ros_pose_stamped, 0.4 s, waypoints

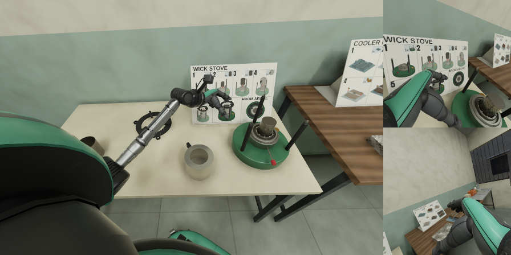R 301 -483 469, 76 49 -43, 65 -63 43, 96, tips 15 -12 123, 21 106 124, 4 106 125, -13 107 122, -28 104 102. L 594 172 190, 24 -72 -65, -95 -31 -1, 96, tips 15 12 123, 24 -105 125, 6 -106 126, -10 -40 66, -22 -39 60. Base. Head 30 43. Camera 108 42 598, 57 37 -73, 50 -87 -4
right_pose: {position: {x: 0.3011, y: -0.4828, z: 0.4689}, orientation: {x: -0.727, y: -0.431, z: -0.535, w: 0.019}}
right_gripper: {position: 0.0960}
right_thumb: {thumb_x: 0.0150, thumb_y: -0.0120, thumb_z: 0.1231}
right_index: {index_x: 0.0211, index_y: 0.1056, index_z: 0.1242}
right_middle: {middle_x: 0.0040, middle_y: 0.1063, middle_z: 0.1253}
right_ring: {ring_x: -0.0125, ring_y: 0.1067, ring_z: 0.1216}
right_little: {little_x: -0.0281, little_y: 0.1044, little_z: 0.1022}
left_pose: {position: {x: 0.5942, y: 0.1716, z: 0.1903}, orientation: {x: 0.733, y: -0.536, z: 0.342, w: 0.241}}
left_gripper: {position: 0.0960}
left_thumb: {thumb_x: 0.0151, thumb_y: 0.0118, thumb_z: 0.1231}
left_index: {index_x: 0.0236, index_y: -0.1045, index_z: 0.1247}
left_middle: {middle_x: 0.0062, middle_y: -0.1058, middle_z: 0.1255}
left_ring: {ring_x: -0.0097, ring_y: -0.0403, ring_z: 0.0656}
left_little: {little_x: -0.0215, little_y: -0.0390, little_z: 0.0598}
base: {forward: 0.0000, left: 0.0000, turn_left: 0.000}
head: {pan: 0.525, tilt: 0.751}

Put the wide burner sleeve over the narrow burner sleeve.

right_pose: {position: {x: 0.3010, y: -0.4827, z: 0.4689}, orientation: {x: -0.727, y: -0.431, z: -0.534, w: 0.018}}
left_pose: {position: {x: 0.5193, y: 0.2971, z: 0.1749}, orientation: {x: 0.810, y: -0.411, z: 0.377, w: 0.182}}
left_thumb: {thumb_x: 0.0152, thumb_y: 0.0124, thumb_z: 0.1236}
left_index: {index_x: 0.0240, index_y: -0.1056, index_z: 0.1248}
left_middle: {middle_x: 0.0062, middle_y: -0.1060, middle_z: 0.1255}
left_ring: {ring_x: -0.0097, ring_y: -0.0404, ring_z: 0.0657}
left_little: {little_x: -0.0213, little_y: -0.0391, little_z: 0.0598}
